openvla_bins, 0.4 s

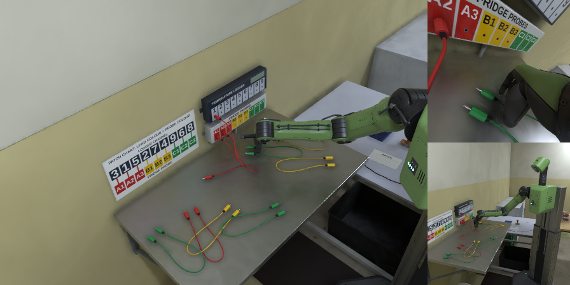R 188 23 1546, 3 72 69, 9 -69 71, 9, tips 17 30 106, 18 64 108, 7 44 74, -10 40 66. Base. Camera 1030, -8 -76 -65

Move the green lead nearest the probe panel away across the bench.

116 131 131 123 126 129 24 128 128 128 128 128 128 128 128 128 128 128 128 128 128 128
